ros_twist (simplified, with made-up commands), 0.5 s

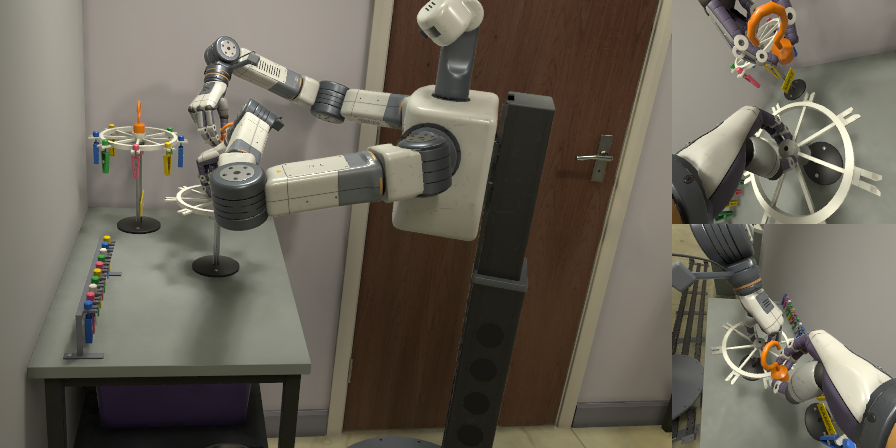R 585 -85 283, -29 7 -96, 24 97 0, 21, tips 15 28 124, 24 65 125, 6 64 125, -10 43 56, -22 42 51. L 537 25 190, 0 -1 -100, -93 36 -1, 23, tips 16 -27 124, 24 -65 126, 6 -67 125, -10 -43 56, -22 -42 51. Base. Camera -23 1523 748, 17 -92 -36, -97 -22 10

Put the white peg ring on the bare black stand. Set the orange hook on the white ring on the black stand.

right_twist: {linear: {x: 0.000, y: 0.000, z: 0.000}, angular: {x: 0.00, y: 0.00, z: 0.00}}
right_gripper: {position: 0.006}
right_thumb: {thumb_x: 0.000, thumb_y: 0.000, thumb_z: 0.000}
right_index: {index_x: 0.000, index_y: 0.000, index_z: 0.000}
right_middle: {middle_x: 0.000, middle_y: 0.000, middle_z: 0.000}
right_ring: {ring_x: 0.000, ring_y: 0.000, ring_z: 0.000}
right_little: {little_x: 0.000, little_y: 0.000, little_z: 0.000}
left_twist: {linear: {x: 0.001, y: -0.001, z: -0.024}, angular: {x: 0.00, y: 0.00, z: 0.00}}
left_gripper: {position: 0.009}
left_thumb: {thumb_x: 0.000, thumb_y: 0.000, thumb_z: 0.000}
left_index: {index_x: 0.000, index_y: 0.000, index_z: 0.000}
left_middle: {middle_x: 0.000, middle_y: 0.000, middle_z: 0.000}
left_ring: {ring_x: 0.000, ring_y: 0.000, ring_z: 0.000}
left_little: {little_x: 0.000, little_y: 0.000, little_z: 0.000}
cmd_vel: {linear: {x: 0.000, y: 0.000}, angular: {z: 0.000}}
